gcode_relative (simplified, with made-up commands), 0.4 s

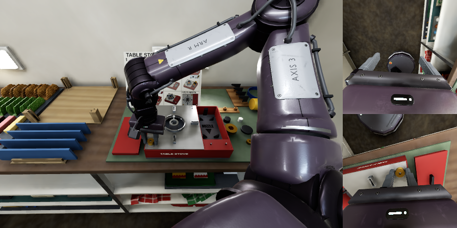R 423 -171 102, 0 0 -100, 70 72 0, 31. L 354 448 162, 0 0 -100, 71 -71 0, 110. Base. Head -36 43. Camera 122 -48 538, 59 -43 -68, -59 -81 0

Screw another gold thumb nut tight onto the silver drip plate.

T1 G91 G1 X-0.1 Y0.8 Z0.0 A0.3 B-0.3 C-19.7 S19.9
